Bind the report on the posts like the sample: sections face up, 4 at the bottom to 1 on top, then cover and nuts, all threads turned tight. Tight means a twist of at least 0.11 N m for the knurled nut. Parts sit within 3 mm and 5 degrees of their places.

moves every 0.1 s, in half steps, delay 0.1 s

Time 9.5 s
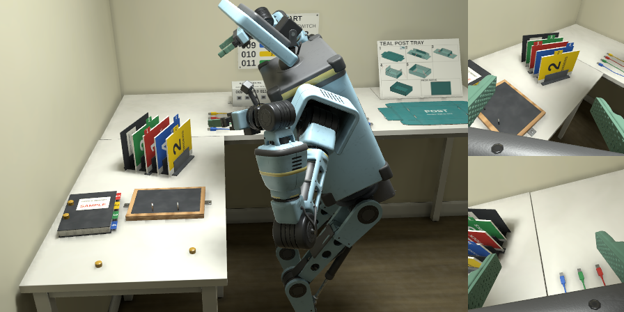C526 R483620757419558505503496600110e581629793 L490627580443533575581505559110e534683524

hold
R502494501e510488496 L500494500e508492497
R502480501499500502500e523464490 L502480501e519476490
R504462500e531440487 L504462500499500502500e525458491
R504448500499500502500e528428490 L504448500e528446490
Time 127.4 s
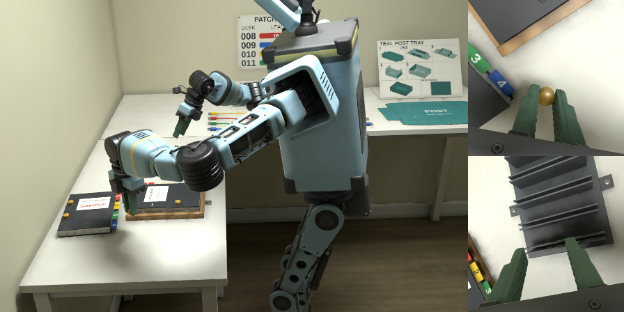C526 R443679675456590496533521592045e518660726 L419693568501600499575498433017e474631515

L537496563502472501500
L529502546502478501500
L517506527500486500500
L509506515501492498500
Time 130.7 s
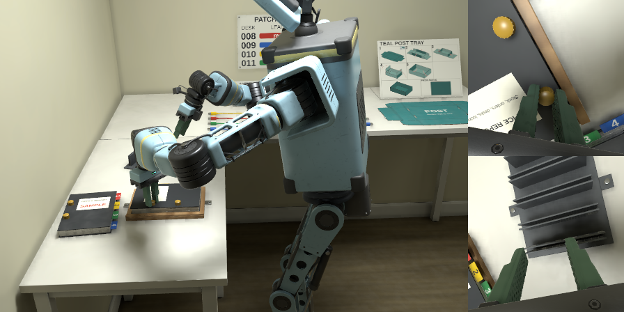C526 R443679675456590496533521592045e518660726 L429699587499600498435497424017e469633523

L499502497500458500500
L500498500500418500500e500500500
L500498500500398500500
L500500500500394500500
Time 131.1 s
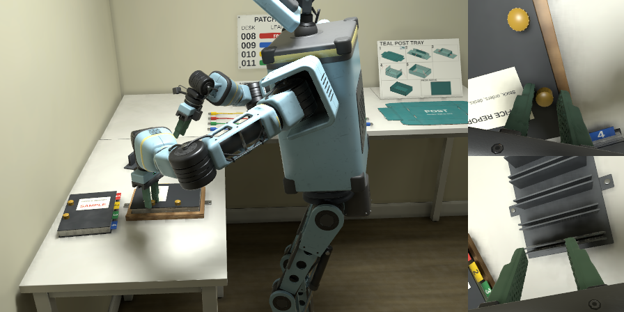C526 R443679675456590496533521592045e518660726 L429699587499600498461497408027e470633523

L500502500500394500500
L500500500500394500500
L500500500500394500500
L500500500500394500500
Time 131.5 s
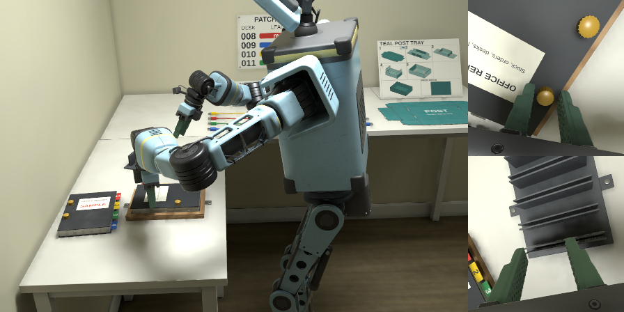C526 R443679675456590496533521592045e518660726 L429699587499600498537498407027e470635523

L500500500500394500500
L500500500499394502500
L500500500500394500500
L500500500500394500500
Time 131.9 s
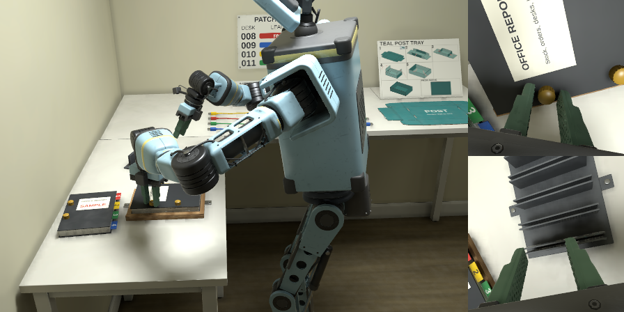C526 R443679675456590496533521592045e518660726 L429699587499600497592500461027e471637523

L498500499500394500500
L500502500499394502500
L500500500499394502500
L500500500500394500500
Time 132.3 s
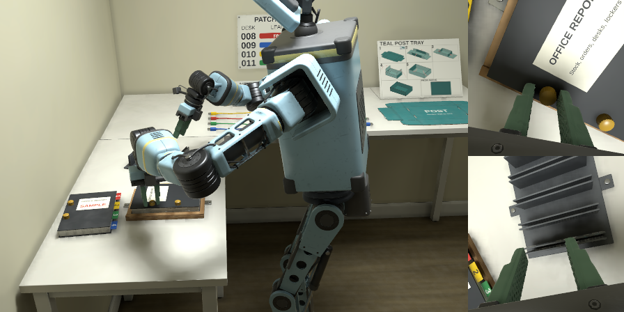C526 R443679675456590496533521592045e518660726 L429699587499600498593502537027e472640524

L500500500500394500500
L501502498500394500500
L500500500500394500500
L500500500500396500500
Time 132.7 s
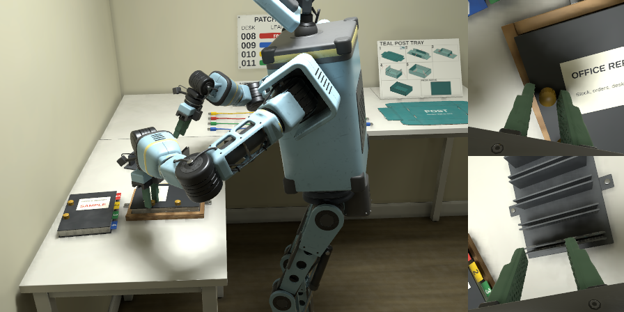C526 R443679675456590496533521592045e518660726 L429699587499600498539503592027e473643524

L500500500499394502500
L500500500499394502500
L500500500500394500500e504510502
L500502500500402500473
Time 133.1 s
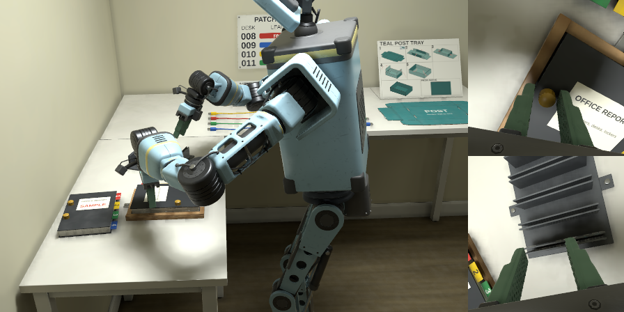C526 R443679675456590496533521592045e518660726 L429699587499600497462502593027e474646525

L500500500500438500500
L500500500500486500500
L500500500500542500500
L500500500500586500500
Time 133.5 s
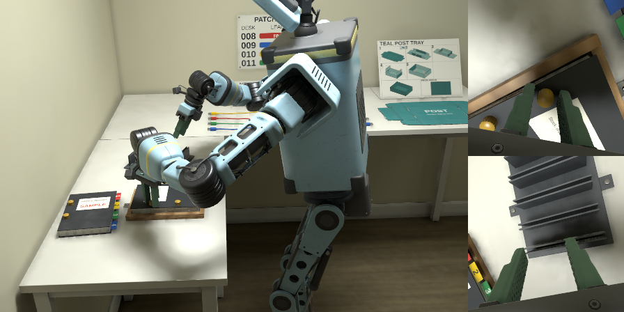C526 R443679675456590496533521592045e518660726 L429699587499600498426501567027e475648525

L500498500500604500500
L501500498500608500500
L501500498500608500500
L502498496498608499500
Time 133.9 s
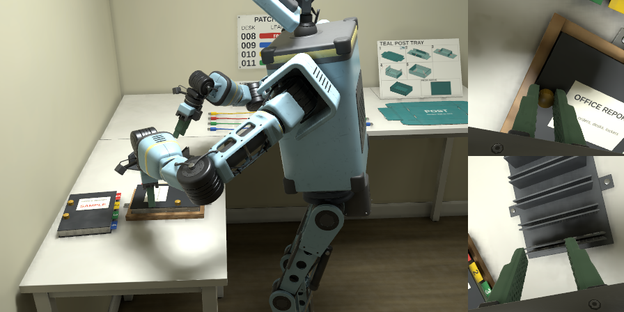C526 R443679675456590496534521592045e518660726 L429699587499600498487502599017e474645524

L502498496498608499500
L502498496498608499500
L502498496498608499500
L502498494498606499500
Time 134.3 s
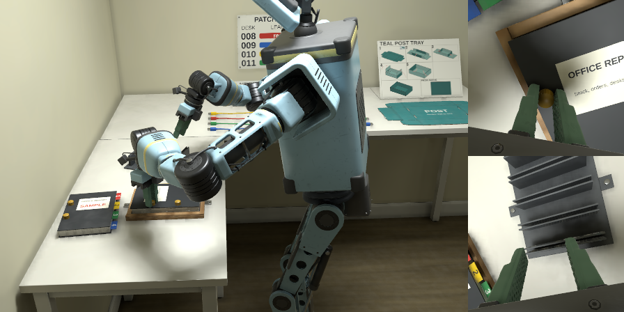C526 R443679675456590496534521592045e518660726 L429699588499600498562502579017e472642524

L500498494498606499500
L500498494498608499500
L500498494498608499500
L499498493498608499500
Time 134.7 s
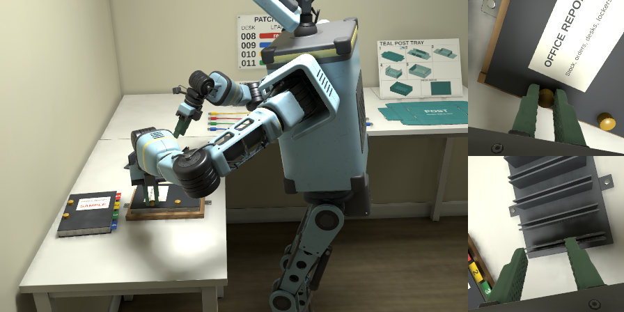C526 R443679675456590496533521592045e518660726 L429699588499600498599501511017e472639523

L499498493498608499500
L498498495498608499500
L498498495498606499500
L496498494499606502500e494480498
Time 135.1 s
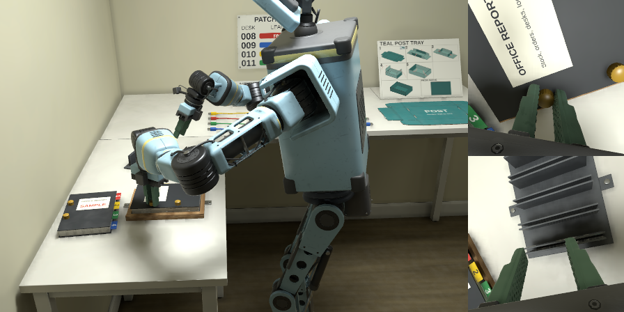C526 R443679675456590496533521592045e518660726 L429699588499600498577499436017e471637523

L496498494499608502500
L495498496499608502500
L497498497500608500500
L496498498500608500500
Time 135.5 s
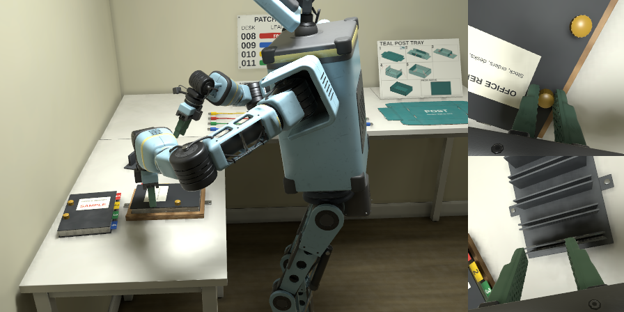C526 R443679675456590496533521592045e518660726 L429699587499600498509498400017e470634523

L496498498500608500500
L496498498499600502500
L498498499499564502500
hold
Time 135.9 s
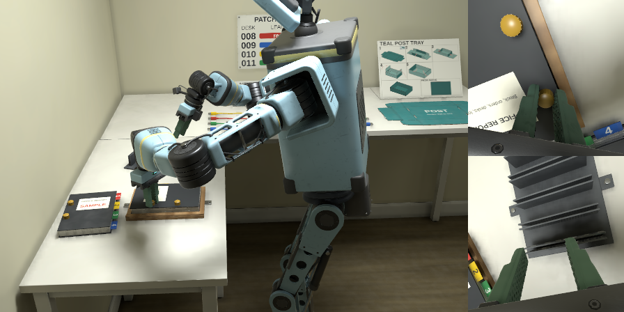C526 R443679675456590496533521592045e518660726 L429699587499600498436498423017e469632523

L500498500500504500500
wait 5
L500496500
hold
hold
L500496500500454500510
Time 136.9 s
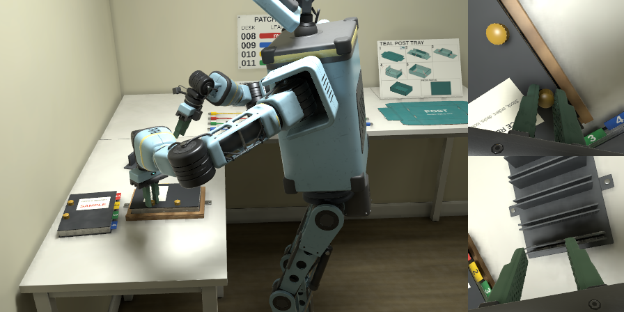C526 R443679675456590496533521592045e518660726 L429699587499600497429498430017e469632523

L500496500500410500500
L500500500500394500500
L502504501500392500500
L500500500500392500500
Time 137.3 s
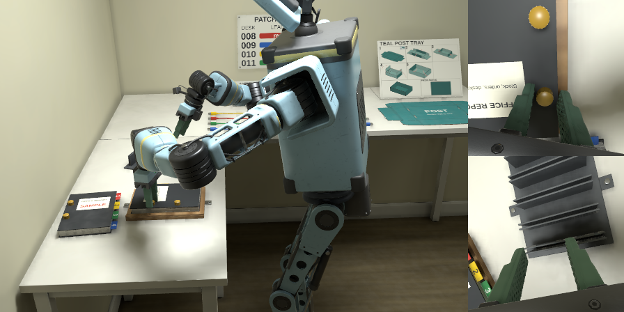C526 R443679675456590496533521592045e518660726 L429699587499600497483497402027e470633523

L500500500500392500500
L500500500500392500500
L500500500499392502500
L500500500499390502500
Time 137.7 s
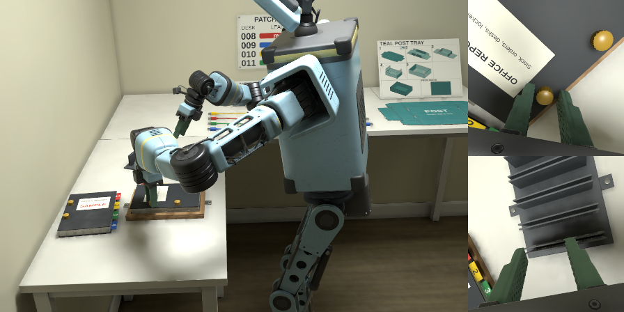C526 R443679675456590496533521592045e518660726 L429699587499600498559498419027e470636523

L500500500500390500500e502504501
L500502500500392500500
L500500500500392500500
L500500500500392500500
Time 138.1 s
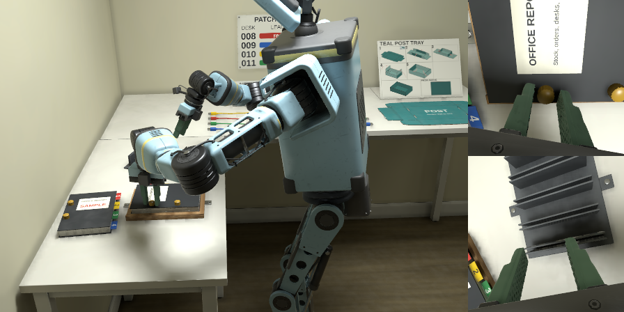C526 R443679675456590496533521592045e518660726 L429699587499600497599500487027e471637523

L498500499499392502500
L500500500499390502500
L502500501500390500500
L500500500500392500500
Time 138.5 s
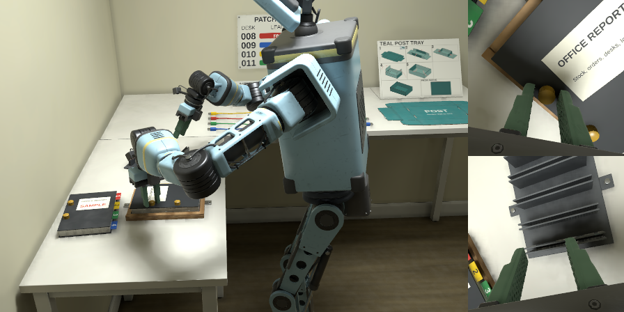C526 R443679675456590496533521592045e518660726 L429699587499600497578502563027e472640524

L498500499499392502500
L500500500499392502500
L500500500500392500500
L501500498500392500500
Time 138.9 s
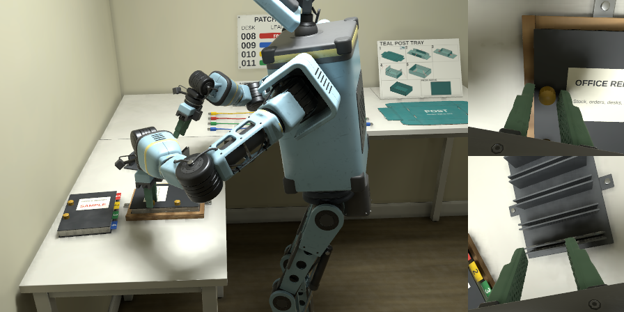C526 R443679675456590496533521592045e518660726 L429699587499600497509503600027e473643524

L500500500499390502500
L500500500499390502500
L500500500500392500500
L500500500502392501500
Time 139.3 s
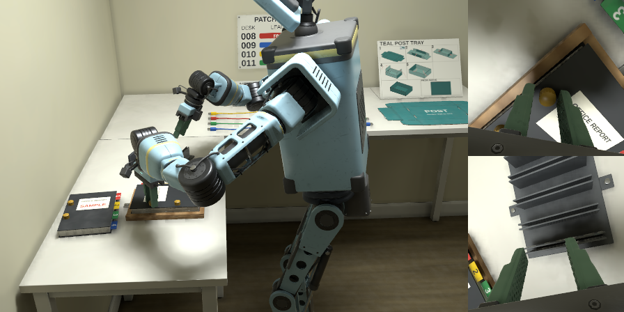C526 R443679675456590496533521592045e518660726 L429699587499600497434501575027e474647525

L500500500500398500473
L500500500500436500500
L500500500500486500500
L501500498500542500500
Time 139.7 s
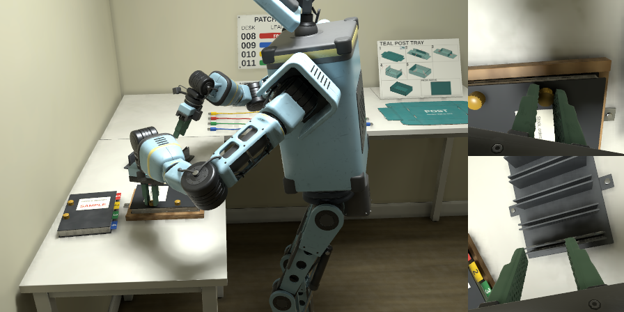C526 R443679675456590496533521592045e518660726 L429699587499600498404500527018e476650526

L500500500500586500500
L500500500500606500500
L503500499500610500500
L503500499498610499500
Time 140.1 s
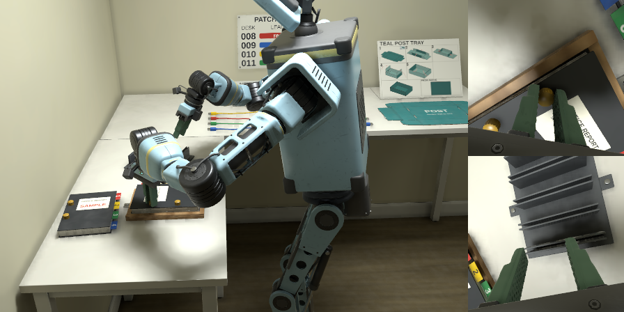C526 R443679675456590496533521592045e518660726 L429699587499600498437501578017e475648525

L503500499498608499500
L503500499500608500500
L503500497500608500500
L503500497498610499500
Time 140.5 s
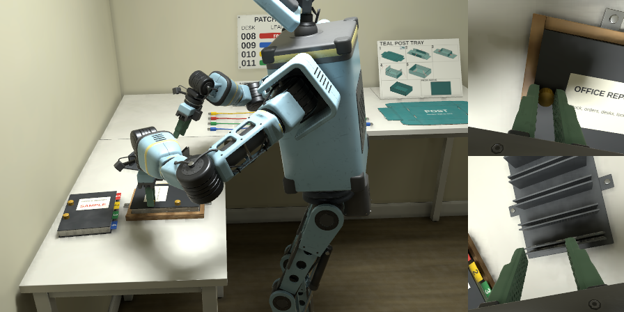C526 R443679675456590496534521592045e518660726 L428699587498600498513502599017e474644524

L503500497498608499500
L503500497499608497500
L502500494498608499500
L502500494498608499500
